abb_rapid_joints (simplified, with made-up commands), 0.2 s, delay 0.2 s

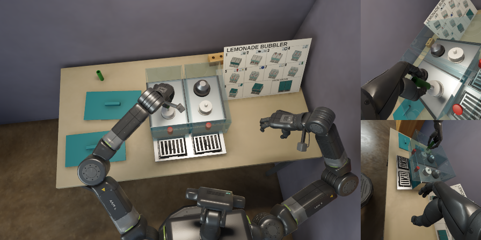R joints 117 68 -53 101 114 -102 -9, 436 -313 303, -4 -5 -100, 58 82 -7, 62, tips 15 8 125, 24 85 126, 7 85 125, -10 40 66, -22 39 59. L joints 135 29 -91 79 97 -75 27, 624 89 284, -4 1 -100, -90 43 4, 13, tips 15 -34 124, 24 -62 125, 6 -62 125, -10 -43 56, -22 -42 51. Torso joints 113. Base. Camera 128 99 1343, 36 -5 -93, -12 -99 1
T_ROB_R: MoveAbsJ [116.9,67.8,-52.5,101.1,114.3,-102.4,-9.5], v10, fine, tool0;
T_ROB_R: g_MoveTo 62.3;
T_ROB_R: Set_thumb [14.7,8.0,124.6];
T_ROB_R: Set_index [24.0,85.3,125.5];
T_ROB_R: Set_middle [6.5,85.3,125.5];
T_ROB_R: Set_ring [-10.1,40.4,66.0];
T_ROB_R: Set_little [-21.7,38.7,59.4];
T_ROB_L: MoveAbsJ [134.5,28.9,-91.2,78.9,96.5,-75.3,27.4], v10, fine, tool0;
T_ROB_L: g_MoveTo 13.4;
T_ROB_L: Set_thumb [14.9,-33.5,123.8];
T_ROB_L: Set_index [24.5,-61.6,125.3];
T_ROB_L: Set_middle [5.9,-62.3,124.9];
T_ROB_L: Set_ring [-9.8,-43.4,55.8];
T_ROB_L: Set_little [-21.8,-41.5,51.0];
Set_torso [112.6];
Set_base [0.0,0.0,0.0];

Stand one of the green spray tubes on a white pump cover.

T_ROB_R: g_MoveTo 62.4;
T_ROB_R: Set_thumb [14.7,8.1,124.6];
T_ROB_R: Set_index [24.0,85.5,125.5];
T_ROB_R: Set_middle [6.5,85.5,125.5];
T_ROB_R: Set_little [-21.4,38.6,59.5];
T_ROB_L: MoveAbsJ [132.3,31.6,-91.6,84.2,93.4,-71.8,30.6], v150, fine, tool0;
T_ROB_L: g_MoveTo 0.0;
T_ROB_L: Set_thumb [15.9,-54.5,115.8];
T_ROB_L: Set_index [21.5,-50.6,121.3];
T_ROB_L: Set_middle [5.9,-51.3,119.9];
T_ROB_L: Set_ring [-9.9,-43.6,55.4];
T_ROB_L: Set_little [-21.4,-41.5,51.0];
Set_base [0.1,0.0,0.0];
